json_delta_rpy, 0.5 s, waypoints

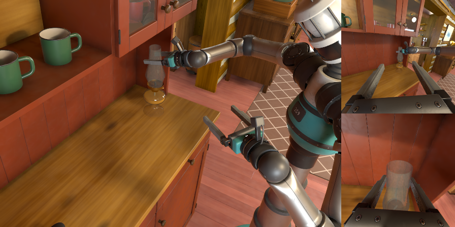R 514 -472 285, 71 -62 -32, -63 -77 9, 65. L 359 69 397, 31 -95 -7, -93 -32 18, 80. Camera 627 775 949, -14 -78 -61, -99 11 8

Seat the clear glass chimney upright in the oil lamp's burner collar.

{"right": {"position": {"x": -2.0, "y": -2.6, "z": -1.2}, "rotation": {"roll": 0.9, "pitch": -0.7, "yaw": -1.3}, "grip": 0.74}, "left": {"position": {"x": 0.4, "y": 0.0, "z": -0.2}}}
